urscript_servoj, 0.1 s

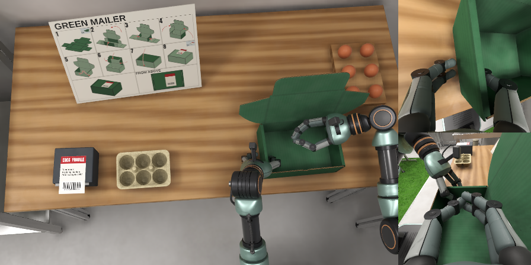R joints 45 -5 63 62 -97 17, 622 20 136, -3 91 -42, 100 3 0, 0, tips 0 -6 145, 12 3 146, -12 3 146. L joints 20 -8 105 14 -97 90, 591 114 45, 44 -37 -82, -19 -93 32, 32, tips 0 25 145, 12 -24 146, -12 -24 146. Torso joints 620. Base. Camera 316 343 1322, 29 -3 -96, -11 -99 0
servoj([0.7873, -0.0940, 1.1030, 1.0829, -1.6919, 0.2991]) # right
rq_move(255) # right
set_thumb([0.000, -0.006, 0.145]) # right
set_index([0.012, 0.003, 0.146]) # right
set_middle([-0.012, 0.003, 0.146]) # right
servoj([0.3564, -0.1350, 1.8263, 0.2482, -1.6878, 1.5641]) # left
rq_move(191) # left
set_thumb([0.000, 0.025, 0.145]) # left
set_index([0.012, -0.024, 0.146]) # left
set_middle([-0.012, -0.024, 0.146]) # left
set_torso([0.620])
set_base([0.000, 0.000, 0.0000])

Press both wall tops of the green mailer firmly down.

servoj([0.8053, -0.1985, 1.0498, 0.9803, -1.6255, 0.2937]) # right
set_thumb([0.000, -0.005, 0.144]) # right
set_index([0.012, 0.002, 0.146]) # right
set_middle([-0.012, 0.003, 0.145]) # right
set_base([0.000, 0.000, 0.0003])
